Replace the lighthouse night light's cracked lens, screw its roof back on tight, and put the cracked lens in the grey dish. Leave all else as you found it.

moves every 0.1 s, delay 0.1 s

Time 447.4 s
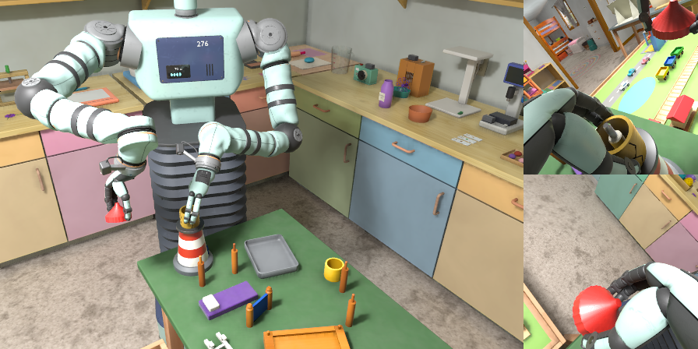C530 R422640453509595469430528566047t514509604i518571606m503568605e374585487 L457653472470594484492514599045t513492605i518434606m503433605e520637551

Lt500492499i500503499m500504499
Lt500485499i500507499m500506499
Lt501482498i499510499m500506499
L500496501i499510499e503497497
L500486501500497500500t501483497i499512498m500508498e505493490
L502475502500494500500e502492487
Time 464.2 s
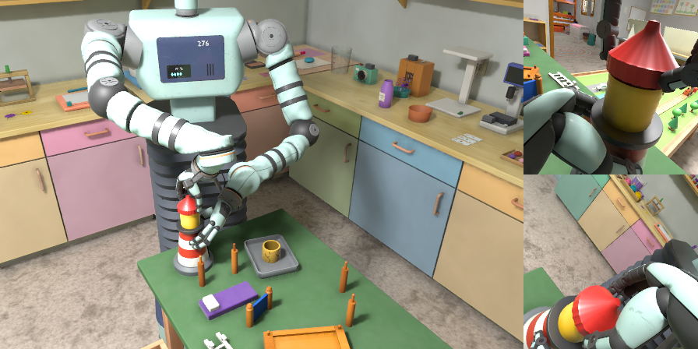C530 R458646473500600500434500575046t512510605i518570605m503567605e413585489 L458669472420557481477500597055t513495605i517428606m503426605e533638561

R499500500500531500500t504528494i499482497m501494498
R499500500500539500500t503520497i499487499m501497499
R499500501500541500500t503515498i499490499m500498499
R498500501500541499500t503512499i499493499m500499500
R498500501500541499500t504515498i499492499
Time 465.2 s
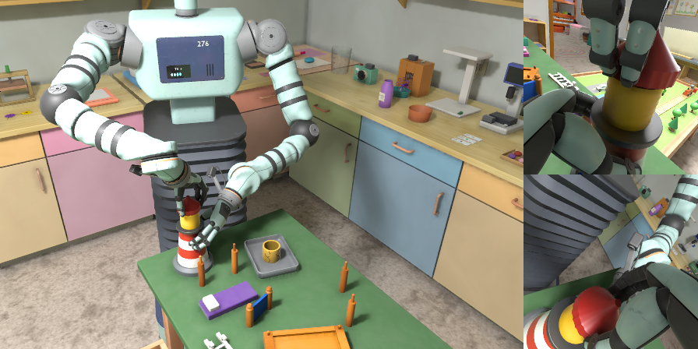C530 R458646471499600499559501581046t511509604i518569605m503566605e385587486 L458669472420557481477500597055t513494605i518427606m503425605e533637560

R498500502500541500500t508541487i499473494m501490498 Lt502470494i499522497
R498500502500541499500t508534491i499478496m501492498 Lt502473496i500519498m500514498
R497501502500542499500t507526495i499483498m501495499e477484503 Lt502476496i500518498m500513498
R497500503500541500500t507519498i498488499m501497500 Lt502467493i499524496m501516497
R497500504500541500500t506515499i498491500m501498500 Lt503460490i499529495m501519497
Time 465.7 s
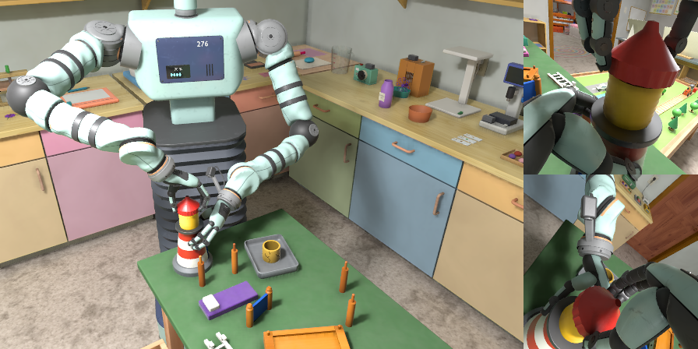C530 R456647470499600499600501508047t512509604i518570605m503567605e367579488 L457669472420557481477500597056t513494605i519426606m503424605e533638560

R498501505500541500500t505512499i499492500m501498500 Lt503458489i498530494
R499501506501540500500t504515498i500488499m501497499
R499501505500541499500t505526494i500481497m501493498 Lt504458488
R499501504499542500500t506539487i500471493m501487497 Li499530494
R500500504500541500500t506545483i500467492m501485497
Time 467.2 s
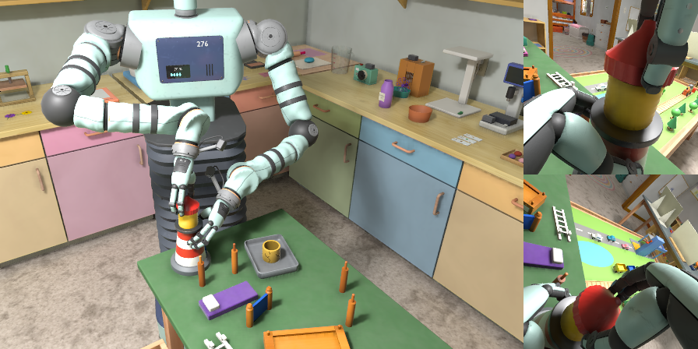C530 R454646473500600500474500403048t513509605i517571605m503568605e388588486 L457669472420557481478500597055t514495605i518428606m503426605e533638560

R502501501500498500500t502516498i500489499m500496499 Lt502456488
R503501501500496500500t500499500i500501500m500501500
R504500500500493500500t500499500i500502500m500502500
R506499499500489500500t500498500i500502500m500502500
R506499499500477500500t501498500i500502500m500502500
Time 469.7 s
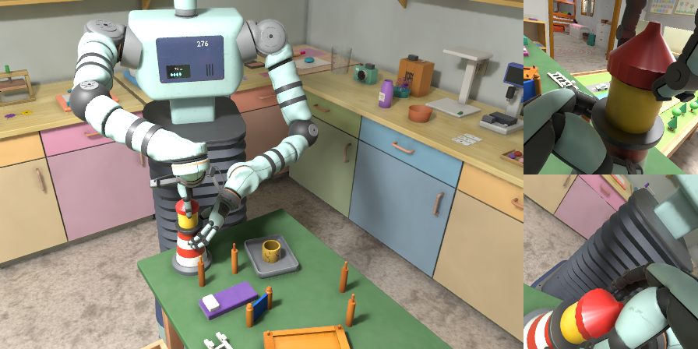C530 R456647473501600501470499595063t513502605i518577605m503577605e406586487 L457669472420557481477500597055t513496605i518429605m503427605e533638561

R499498500499469501500
R500498500499489501500
hold
hold
R499499501500503501500t500502500i500497500m500497501
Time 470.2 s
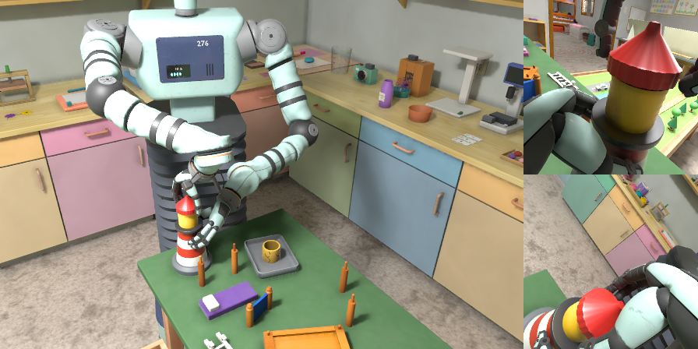C530 R456646472500600500429500570063t513502605i518577605m503577605e413584488 L457669472420557481477500597055t513496605i518429605m503427605e533638561

R498499501500507500500t500508500i500491500m500491501
R498499501499510500500t500502500i500499500m500499500
R498499501499515500500t500512500i500493500m500496499
R499499502500530500500t501526496i499484498m500492498
R500499502500545500500t504542487i499472494m500485497
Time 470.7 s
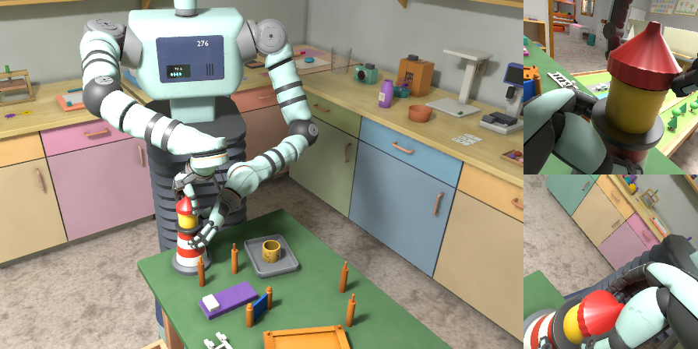C530 R455647472500600499441501580053t512507605i518572605m503572605e411584488 L457669472420557481477500597055t513496605i518429605m503427605e533638561

R500499502500552500500t505544486i499472494
R499499503500554499500t506545484i499470493m500485497
R499499503500554499500
R500499503500553499500t507544485i498472493e453502500
R500499503500553499500t507538489i498476495m501488498 Lt502458489i499526495m501515497
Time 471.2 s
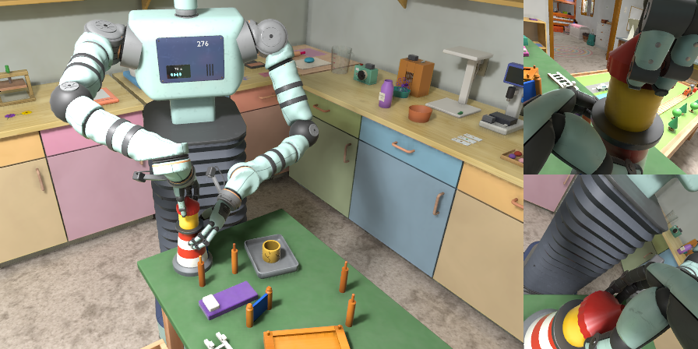C530 R456647472499600499530501595047t510509605i519569605m503569605e391586485 L457669472420557481477500597055t513495605i518429605m503427605e533638560

R500499503500554499500t507531493i498481497m501491499 Lt501465493i499522497m500513498
R500499503500554499500t506523496i499487498m501494499e461490506 Lt500470495i499519498m500512498
R500500502500553500500t506516498i500491499m501495499 Lt500474496i500517498m500511498
R499500502500549500500t505512499i500492500m501496500 Lt500476497i500516498m500511499
R499500503500543499500t505515498i499489499m501494499 Lt501472495i499521497m501514498
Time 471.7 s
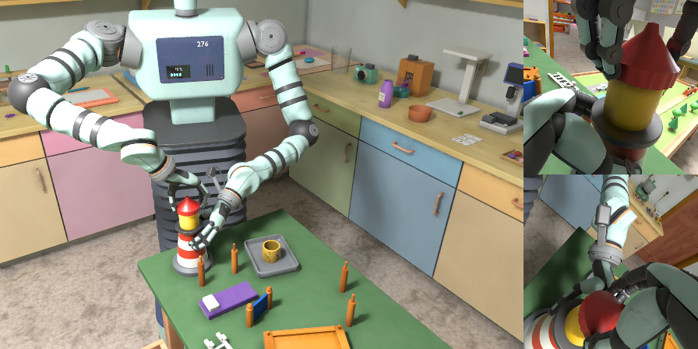C530 R456647472498600499597502526049t511509605i518571605m503570605e370581487 L457669472420557481477500597056t513494605i518427606m503425605e533638560

R499500505500541499500t505527494i499480497m500489498e493496502 Lt502462491i499528495m501518497
R500500505500544500500t506540487i499470493m500484496e493519504 Lt502459489i498530494m500519496
R499500503500547500500t506543485i499468492m501483496 Lt503458489i498530494m500520497
R499500502499550500500
R500500502499553500500 Lm500519497
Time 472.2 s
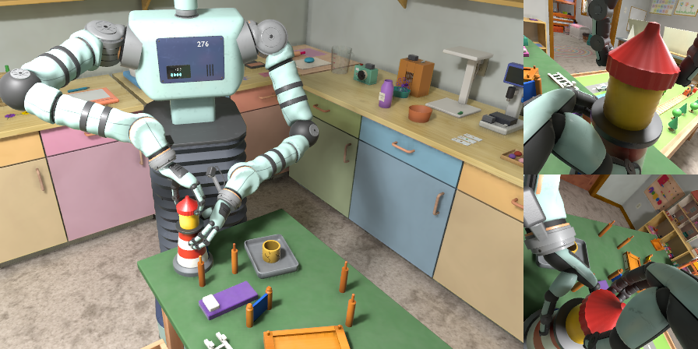C530 R456647472499600500579501438047t512511604i517571605m503571605e367584489 L457669472420557481477500597055t513494605i518427605m503425605e533638560

R500500501499554500500t505540486i500471493m501484497 Lt503460490i499528495m500518497
R499500501499554500500t504535490i500474495m501486498 Lt503463492i499526496m500517498
R498499501499554501500t502529493i500478496m501489498e545505494 Lt502466493i499524497m501516498
R498499502499549501500t500524495i499481498m500491499 Lt502468494i499523497m501515498
R498499501499529501500t499521496i499484498m500492499
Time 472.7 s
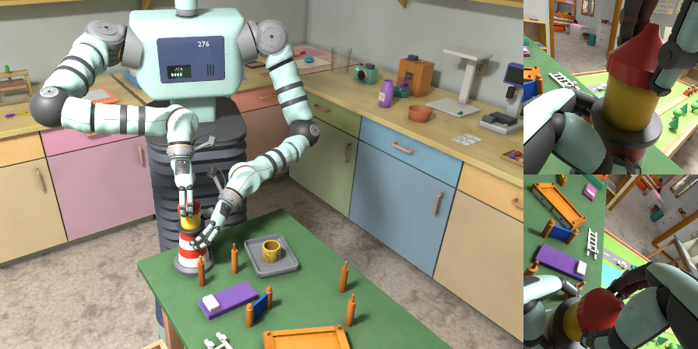C530 R456647472500600500490500400048t515510605i519571605m504570605e388589486 L458669472420557481477500597055t512494605i518427605m503425605e534638560

Rt498519497i498486498m500493499
Rt499522497i499483498m500492499
Rt500530493i499479496m500490498 Lt503463491i499526495m500517497
Rt500525496i499483498m500492499 Lt504459490i499529495m500518497
R498500501500497500500t500507500i499496500m500498500
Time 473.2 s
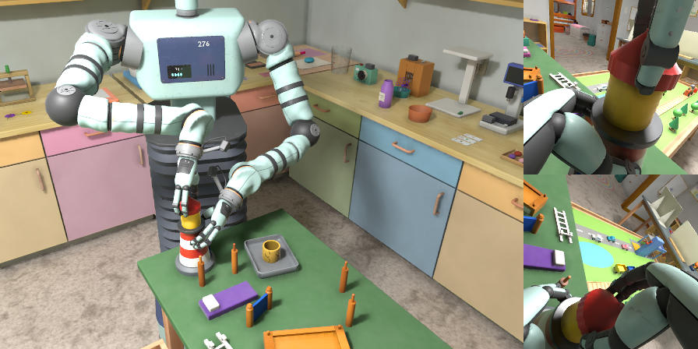C530 R456647472499600500474500403048t515509604i518570605m503569605e390588486 L458669472420557481477500597055t512494605i519427605m503425605e534638560

R498500501500493500500t500499500i500501500m500501500 Lt504460490
R497500502500489500500t500499500i500502500m500502500 Lt504462491i498527495m500517497
R497499502500483500500t499498500i500502500m500503500 Lt503464492i498525496m500516498
R498498502500468500500t499498500i500502500m500503500 Lt503465493i499524496
R499499502500454500500t498493500i500505500m500506500e461498505 Lt503467494m501515498
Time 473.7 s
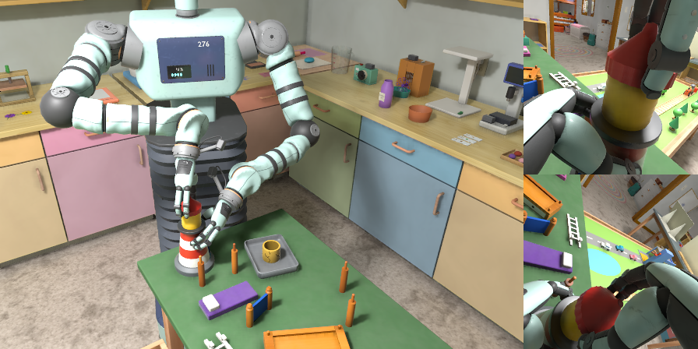C530 R456647472499600500490500400053t516506605i518574605m503571605e386590486 L458669472420557481477500597055t513494605i518427605m503425605e534638560

R499499502500448500500t498494500i499506500 Li499523497
R499498502500446499500t498497500i499505500m500503500 L497499502500500500500
R499498502501445499500i499500500 L497499502t503464492i499525496m501516498
R499498502501446500500t499501500i500497500 Lt504460490i499528495m501517497
R500498501501451499500e497469496 Lt504459489i499529494m501518497
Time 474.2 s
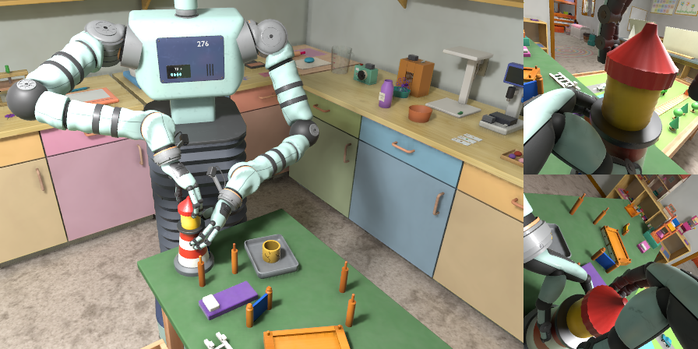C530 R456647473498600500575501434065t513501605i517580605m503577605e367585489 L458669472420557481477500597055t513494605i518427605m503425605e534638561

R500497500500456499500 Lt504458489
R499497499500457499500m501498500 Li500529494
R499497500500454499500m501499500
R500498502501451499500 Lt503463492i499525496m500516498
R500498503501448499500 Lt502466493i499524497m500515498
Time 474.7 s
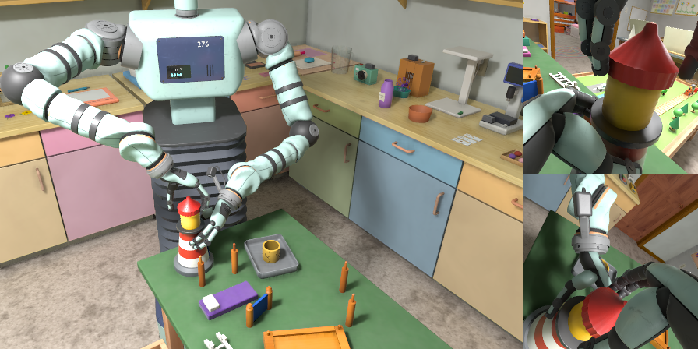C530 R456647472499600499597502524063t513501605i518577605m504577605e370581487 L458669472420557481477500597055t513494605i518427605m503425605e533638561

R500498503501447500500 Lt502467494i499523497
R500498502500447500500 Lt502468494i499522497m501514498
R500498501500446500500 Lt503465492i499524496m501515497
R499498501500446501500 Lt503462491i499526495m501516497
R499498501499447501500e550495502 Lt503460490i499527495m501517497
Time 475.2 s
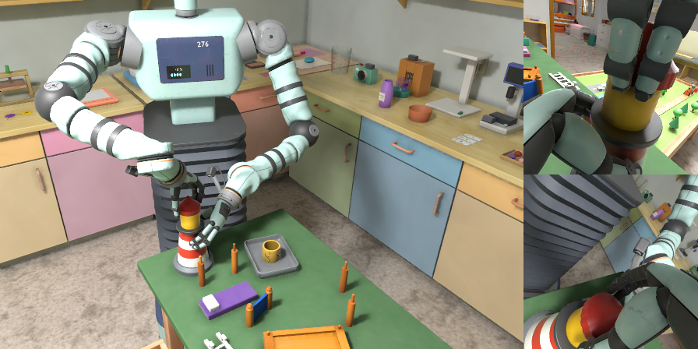C530 R456647473501600500531499595063t513501605i518577605m504577605e393586485 L458669472420557481477500597055t513494605i518427605m503425605e533638561

R499499501499447501500
R499498501499446501500 Lt503461491
R499498501499446501500 Lt503462491i499526496m500516498
R499498500499457501500 Lt502464492i499525496m500515498
R499498500498478501500 Lt502466493i500523497m500514498
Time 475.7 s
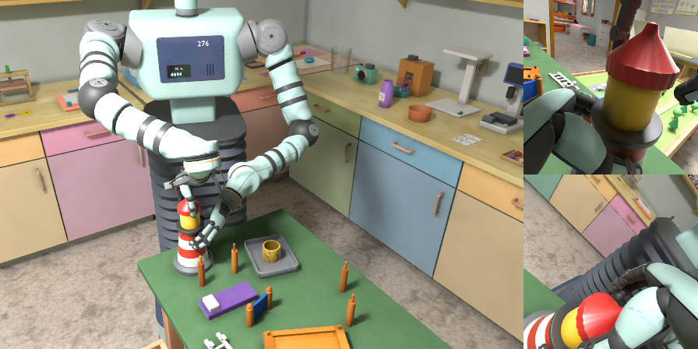C530 R456647473501600501438500578063t513501605i518577605m504577605e411584488 L458669472420557481477500597055t513494605i518428605m503426605e533638561

R499499501 Lt502468494i500522497
R499499501499499501500 Lt502465493i499524497m501515498
Lt502464492i499524496
hold
R499499501500502500500t500504500i500495500m500495500 Lt502462492i499525496
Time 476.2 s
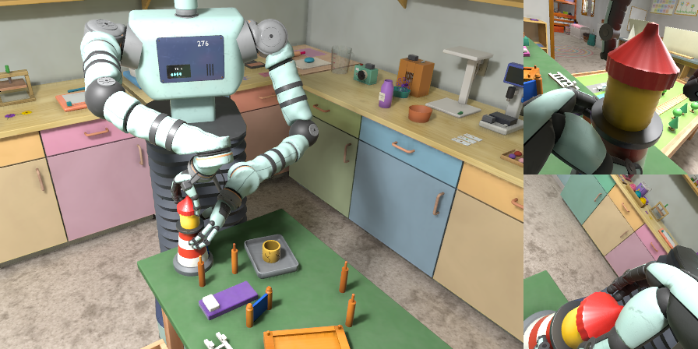C530 R456647472500600500429500570063t513501605i518577605m504577605e412584488 L457669472420557481477500597055t513495605i518428606m503426605e533638561

R500499500500504500500t500510500i500489500m500489500
R500498500500507500500t500508500i500494500m500493500
R500498501500511500500t500508500i500497500m500500499
R499499501499521500500t501524497i500488499m500497499
R499499502499537499500t504539491i499477496m500490498
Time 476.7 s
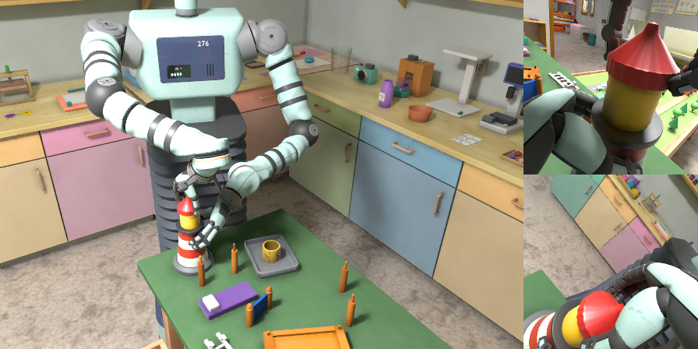C530 R456647472500600500437500578052t512505605i518570605m504570605e412584488 L458669472420557481477500597055t513495605i518428606m503426605e533638561

R499498503500549499500t505542489i499475495m500489498e472501493
R499498503500553499500t506545485i499470492m500484497 Lt502462491m500516498
R499499503500553500500t506546484 Li499526495m500516497
R500498503500553500500 Lt503461490i499527495m500517497
R500499503500554499500t506543486i497474493m500486497e452501501 Lt503460490
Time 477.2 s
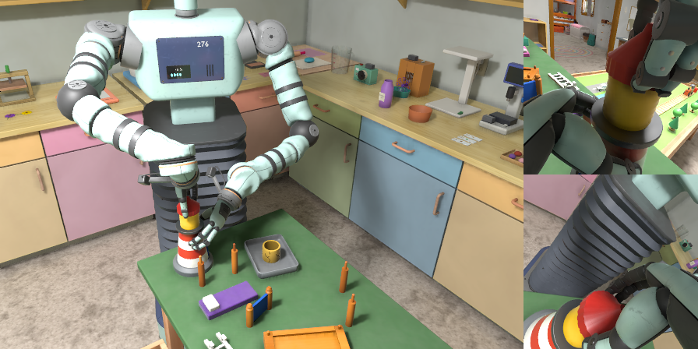C530 R456647472499600499518501598047t511508605i519567605m504568605e395585485 L457669472420557481477500597055t513494605i518427606m503425605e533638561

R500499503500554499500t506537490i497478495m500488498 Lt503462491
R500499502500554499500t506530494i498483497m500491498 Lt503464492i498525496m500516497
R501499502500554499500t505522497i499488498m500494499 Lt502466493i498524496
R501499502499551499500t504515498i499492499m500496499e476477503 Lt502467494i499523497m501515498
R501499502499545499500t503512499i499494499m500497499
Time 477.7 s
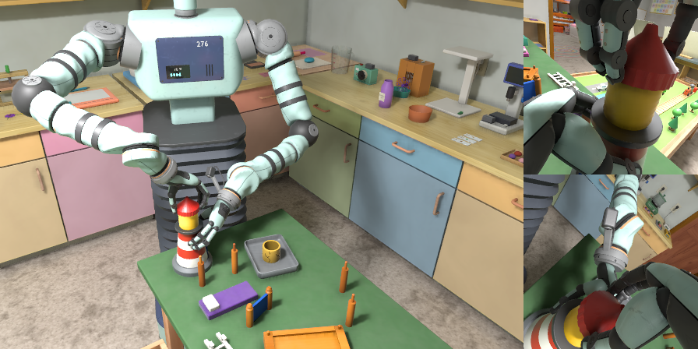C530 R456647472499600499593501537048t513507605i518568605m503569605e371582487 L457669472420557481477500597055t513494605i518427606m503425605e533638560

R501499503500540499500t502517498i500490499m501495499e495480500
R501499504501541500500t502529495i500482497m501491499e491511504 Lt502465493i499524496
R501499503501544500500t504543487i499472493m501486497e492531506 Lt503460490i498528495m500518497
R501499502499548500500t506545484i499470492m500484496 Lt503458489i498529494
R502498502499551500500t507545484i499469492m500483496 Lt503458488i498530494
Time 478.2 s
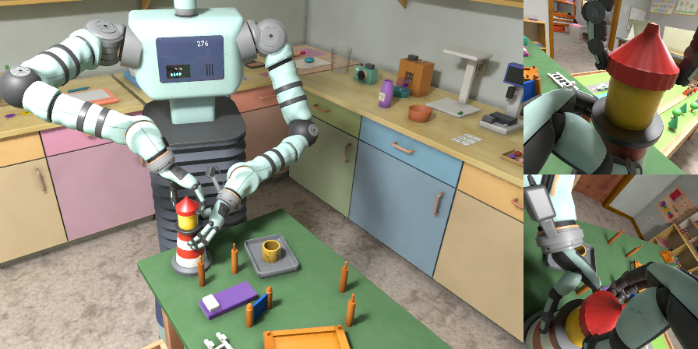C530 R456647472499600501590501457048t511508604i518569605m503569605e366580489 L457669472420557481477500597055t514494605i519427606m504425605e533638560

R502498501499553500500
R501498501499554500500t506541487i500472493m501484496 Lt503459489i499529494
R501498501499554500500t504535490i500477495m501487497 Lt502461491i499527495m500517497
R501498501499554501500t503527494i499482497m501490498e546506495 Lt502464492i499525496m500516497
R502498502499543501500t502519497i499487498m501493499 Lt502468494i499522497m500514498
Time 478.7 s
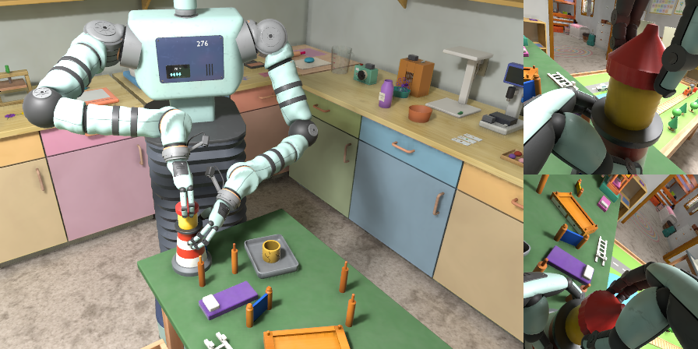C530 R456647472501600501513501401048t513508605i518569605m503569605e379591488 L457669472420557481477500597055t514494605i519427606m503426605e533638560

R502498502499522501500t502514499i499490499m501494500 Lt501474496i499518498m500512498
Rt503513499i499491499m501495499 Lt500477497i498516498m500511498
Rt504518498i499487499m501492499 Lt501473496i498518498m500512498
Rt504529495i499481497m501489498 Lt502466494i499523497m500514498
R502498501500498501500t502517498i500489499m500494499 Lt503457488i499528494m501517497
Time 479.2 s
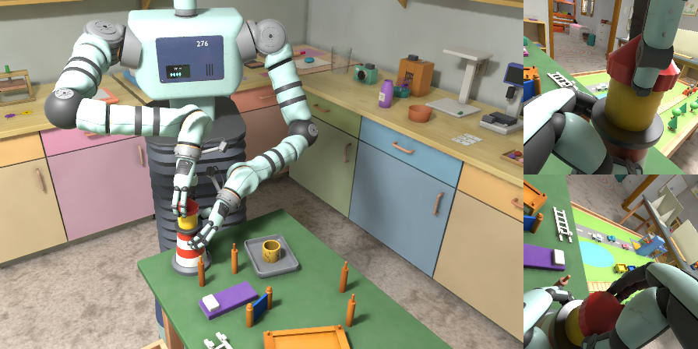C530 R456647472500600500474500403049t512507604i517569605m503569605e389590486 L457669472420557481477500597056t514495605i518428606m503426605e533638561

R502498501500496501500t500501500i500499500m500499500 Lt503456488i499528494
R501498501500493500500t500499500i500502500m500502500 Lt503454486i498530493m500519496
R499498501500489500500t500499500i500502500m500503500 Lm500519496
R499498501500479500500t500499500i500503500m500503500
R499499500500463500500t499498500i500503500m500503500
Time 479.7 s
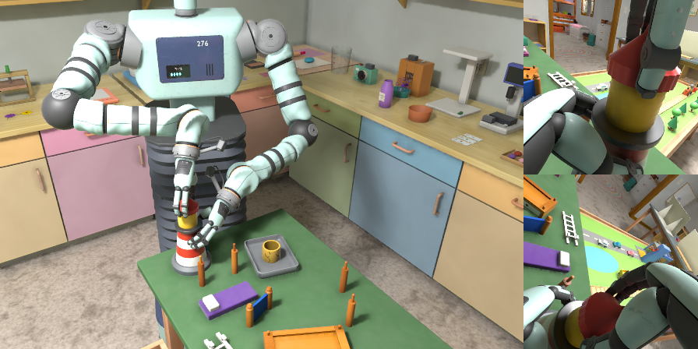C530 R456647472500600500488500401054t513504604i517570605m503571605e384591487 L457669472420557481477500597055t514496605i517429605m503427605e533638561

R499499500500451500500t498496500i500506500m500505500e459495505 Lt501459489i500525495m501515497
R499499501500447500500t499497500 Lt500467494i500519497m501512498
R500499501500446500500t499499500 Lt499475497i500513499m501509499
R500499502501445500500t500501500 Lt499480498i499510499m500507499
R500498502501447500500 Lt499482499i499508500m500506500
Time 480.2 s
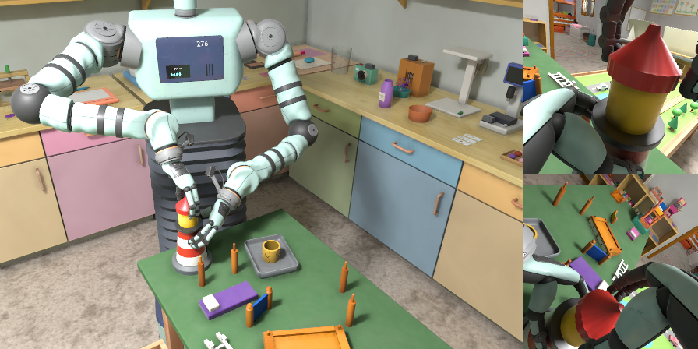C530 R456647472499600500564501423063t512500604i517576605m503576605e368588489 L457669473420557481477500597056t514497605i518430605m503428605e533638561

R500497501500452499500 Lt500471496i499514498m500509499
R500497499500455499500 Lt502456490i499524496m500514498
R501498499500454499500t500501500e509508498 Lt503451486i499527493m500516496
R501498500501451499500 Lt503451485i499528493m501517496
R500498502501448499500
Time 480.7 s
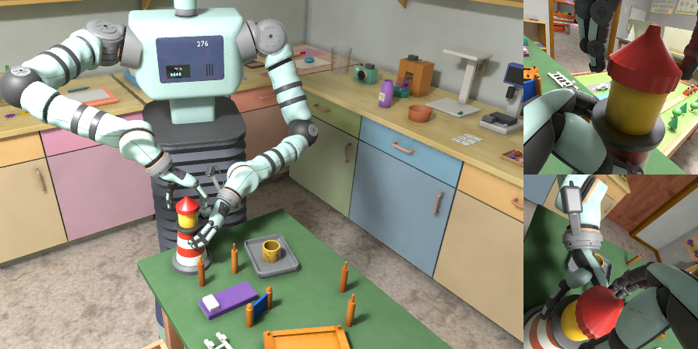C530 R455648472499600499599501514062t512501604i517577605m503576605e368583488 L457669472420557481477500597055t513497604i518430605m503429605e533638561

R501498502501446499500 Lt503452486
R501499502500446500500 Lt502454487i499526494m500516497
R501498501500447501500 Lt501460491i499522496m500514498
R500498501500447501500 Lt500468495i499517498m500511499
R500498501499446501500 Lt500476498i499511499m500508499
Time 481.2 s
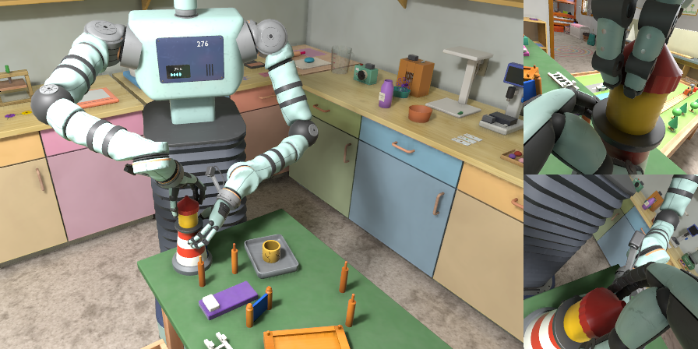C530 R455647472501600500541499591062t512502604i517577605m503577605e390588486 L457669472420557481477500597055t513497604i519430605m503428605e533638561

R500498501499447501500e549492502 Lt499484499i499507499m500506499
R499499500499447501500 Lt499486499i499506499m500505499
R499498500498447501500 Lt500475498i499512499m500508499
R500498500498449501500e528493505 Lt502460492i499522496m500514497
R500498500499466501500 Lt503451486i499529493m500518496
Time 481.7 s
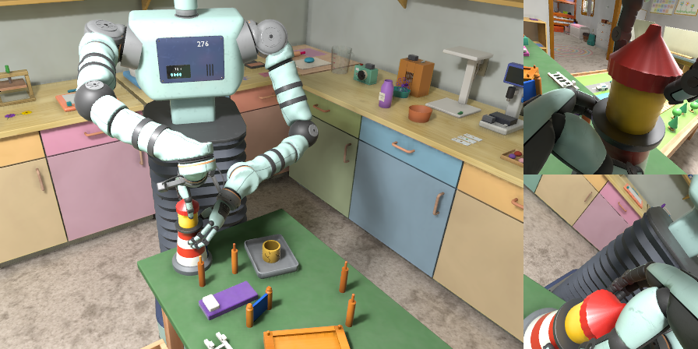C530 R455647472501600501445500584062t512502604i517577605m503577605e410585488 L457669472420557481477500597056t513497604i518430605m503428605e533638561

hold
R499499500499498501500 Li498529493
Lm501518496
Rt500503500i500498500m500498500 Lt503454487i498528494m501517497
R500499502500503500500t500509500i500493500m500492500 Lt502460490i499524495m501515497
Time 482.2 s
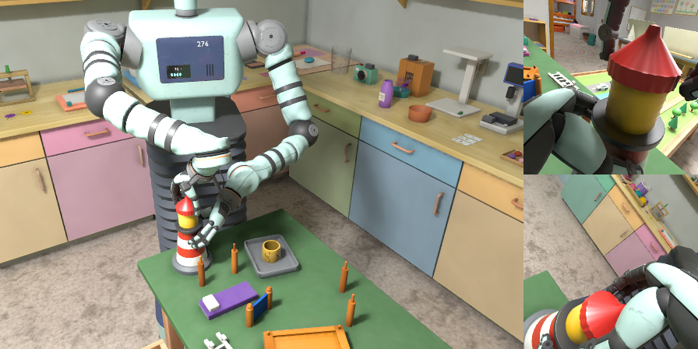C530 R455647472500600500429500571062t512502604i517577605m503576605e412584488 L457669472420557481477500597055t513496605i518430605m503428605e533638561

R500499502500506500500t500504500i500498500m500496500 Lt501468494i499519497m500512498
R500499502499509500500t501511500i500494500m500497500 Lt500476498i499513499m500509499
R500498502499514500500t502527496i500484499m500492499 Lt499482499i499509499m500507499
R500498502500529500500t504541488i500473495m501486497 Lt499485500i499507500m501506500
R499499503500544500500t505543486i499473494m501486497 Lt500477498i499511499m501508499
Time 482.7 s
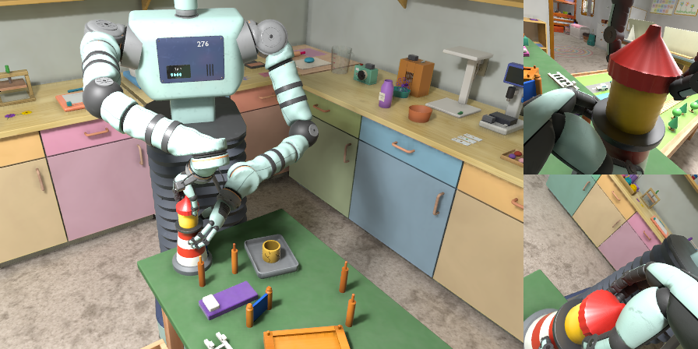C530 R456647472500600499445501583049t512509605i518570606m503570605e409584487 L457669472420557481477500597056t513497604i518429605m503428605e533638561

R499499503500552499500t505545483i499471492m500484496 Lt501463493i499520497m500513498
R499499503500554499500 Lt503452486i499529493m500518496
R499499504500554499500t506544484i499473493e455503497 Lt503452486i499530493
R500499504500553499500t506540488i499477495m501488497
R500499503501553499500t506533492i499483497m501491498 Lm500519496
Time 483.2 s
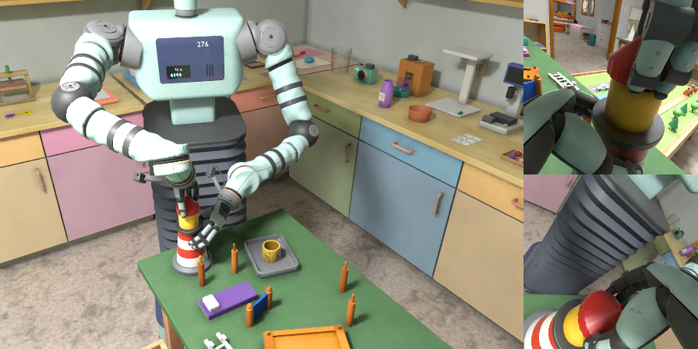C530 R456647472500600498537502593048t511508604i518568605m503569605e386586485 L457669472420557481477500597055t513495605i519429605m504427605e533638561

R500499503501554499500t505525496i499488499m500494499 Lt502456487i498529493m500518496
R500499503500554499500t505518498i499493500m500496500e460490506 Lt501462491i498524495m500516497
R500499502500553499500t505514499i499495500m500497500 Lt501470495i498519497m500513498
R500499502500549499500i499493500 Lt500478498i499515499m500511499
R500499503500544499500t506523497i499487499m501492499 Lt500484499i499512499m500510499
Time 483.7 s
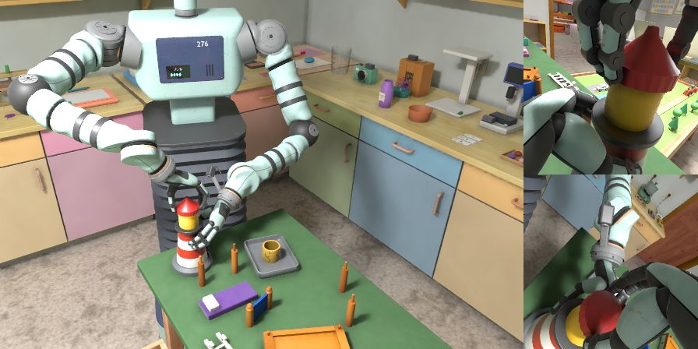C530 R456647472499600499598502519050t511508604i518571606m503571605e368578488 L457669472420557481477500597055t513495605i518427605m503426605e533638561

R500500505500542499500t506536490i499476495m501487497e492500503 Lt500486499i499511499m501509499
R501500505500544500500t506545484i499469492m501483496e490529507 Lt500480498i499516499m501512498
R500500503500548500500e498536506 Lt501466493i499524496m500516497
R500499501499552499500t507544484 Lt503454487i498532493m500521496
R501499501499554499500t507543484 Lt503454486
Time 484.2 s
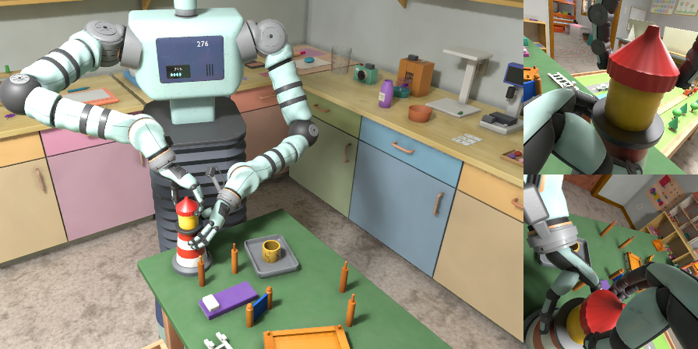C530 R456647472499600500579501439047t512510605i516571605m503571605e367587490 L457669472420557481477500597055t513495604i519428605m504426605e533638561

R500499502499554500500t505538487i500473494m501484496
R499499502499554500500t503533491i501477496m501488498
R499499501499554500500t501526494i501480497m501490498e544509496 Lt503458488i499530494m501519496
R498499501499548500500t499522496i500483498m501491499 Lt502464492i500525496m501516497
R498498501499528501500t498519497i499485499 Lt501472496i500520498m500514498
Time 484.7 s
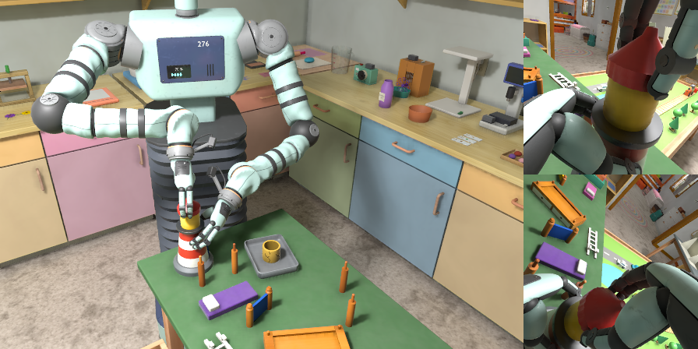C530 R456647472500600501499501400048t516510605i518572605m503571605e382594488 L458669472420557481477500597055t513494605i517428605m503426605e533638561

R498498501499509501500m500492499 Lt500479498i500515499m500511499
Rt499524495i498483498m500491498 Lt500483499i499513499m500510499
Rt501535490i498476495m500487497 Lt500485499i499512499m500509499
Rt500529493i499481497m500490498 Lt501472496i499519498m500514498
R498499501500497500500t500509500i500495500m500497500 Lt503458489i499529494m500519496
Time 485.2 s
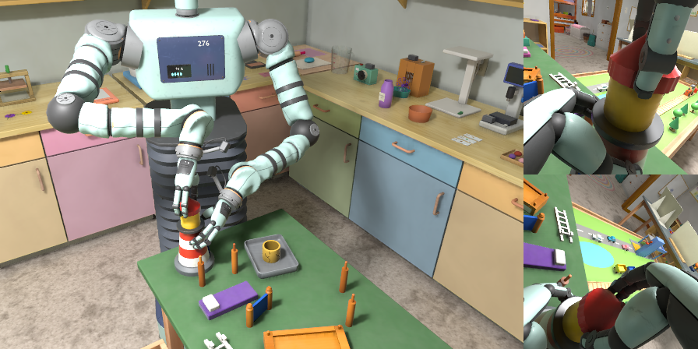C530 R456647472499600500475500403048t515509604i518571605m504570605e389593487 L458669472420557481477500597056t513496605i518428605m503426606e533637561

R499499500500494500500t500499500i501501500m500501500 Lt504454486i499531492m501520495
R500499499500490500500t499498500i500502500m500502500 Li498531493
R501499499500483500500t499498500i500502500m500503500 Lm501520496
R500499500500468500500t499499500i500503500m500503500 Lt504454486
R499499500500455499500t498493500i500506500m500506500 Lt503460490i499528495m500518497
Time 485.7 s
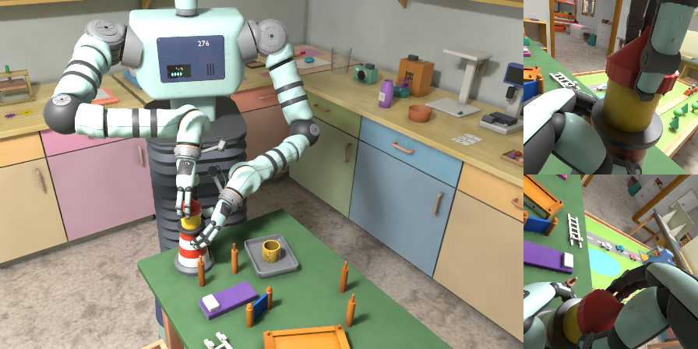C530 R457648472499600500496500400054t516506605i518573605m504572605e382595488 L458669472420557481477500597055t513494605i517428605m503426605e534637561

R499498501500449499500t497494500i500504500m500504500e460489504 Lt502467494i500523497m501515498
R499498502500447499500t497496500i500501500 Lt502475497i500517498m501512498
R499498502500447499500t499500500 Lt501482499i500513499m501510499
R499498501500447499500 Lt501485499i499511499m501509499
R498498501501449500500t500502500i499500500 Lt502478497i499516498m501512498
